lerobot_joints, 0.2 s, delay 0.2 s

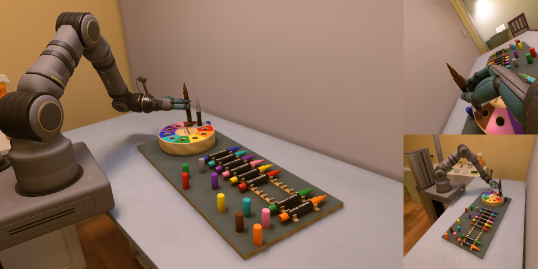R joints -41 47 6 102 85 -82 53, 527 184 144, 98 0 -18, 0 -100 0, 11, tips 13 26 105, 18 49 106, 3 50 105. Torso joints 552. Base. Camera 63 -745 474, 44 80 -40, 86 -51 -7
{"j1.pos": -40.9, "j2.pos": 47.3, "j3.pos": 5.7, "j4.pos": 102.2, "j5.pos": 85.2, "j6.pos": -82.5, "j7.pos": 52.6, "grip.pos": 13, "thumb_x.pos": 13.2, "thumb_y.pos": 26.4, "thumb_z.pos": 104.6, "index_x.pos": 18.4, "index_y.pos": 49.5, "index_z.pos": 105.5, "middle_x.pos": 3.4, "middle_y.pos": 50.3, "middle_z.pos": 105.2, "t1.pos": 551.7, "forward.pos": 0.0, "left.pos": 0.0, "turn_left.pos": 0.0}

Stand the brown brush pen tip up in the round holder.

{"j1.pos": -40.4, "j2.pos": 47.4, "j3.pos": 6.2, "j4.pos": 102.0, "j5.pos": 86.1, "j6.pos": -81.4, "j7.pos": 49.8, "grip.pos": 0, "thumb_x.pos": 14.7, "thumb_y.pos": 39.3, "thumb_z.pos": 100.6, "index_x.pos": 17.6, "index_y.pos": 41.7, "index_z.pos": 102.8, "middle_x.pos": 3.3, "middle_y.pos": 46.5, "middle_z.pos": 103.8, "t1.pos": 551.7, "forward.pos": 0.0, "left.pos": -0.1, "turn_left.pos": 0.0}
